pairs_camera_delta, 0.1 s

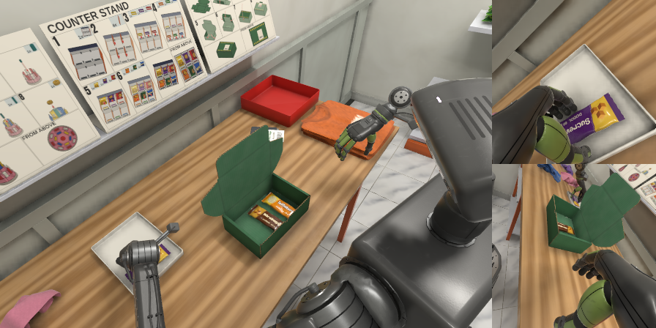R 369 -33 968, -4 73 68, -96 16 -23, 80, tips 15 -1 124, 21 94 125, 4 94 125, -13 95 122, -28 96 107. L -301 302 853, 5 72 69, 78 40 -48, 60, tips 15 -9 124, 21 -84 125, 4 -85 126, -13 -84 121, -27 -87 109. Base. Camera 816, -6 -72 -70

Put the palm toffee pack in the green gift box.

R: position x=+0 y=+0 z=+0 grip=-1 thumb thumb_x=+0 thumb_y=+0 thumb_z=+0 middle middle_x=+0 middle_y=-1 middle_z=+0 ring ring_x=+0 ring_y=-1 ring_z=+0 | L: position x=+1 y=+5 z=+4 rotation rx=+0.0 ry=+0.1 rz=-0.1 grip=+1 thumb thumb_x=+0 thumb_y=+0 thumb_z=+0 index index_x=+0 index_y=+1 index_z=+0 middle middle_x=+0 middle_y=+0 middle_z=+0 ring ring_x=+0 ring_y=+0 ring_z=+0 little little_x=+0 little_y=+1 little_z=+0
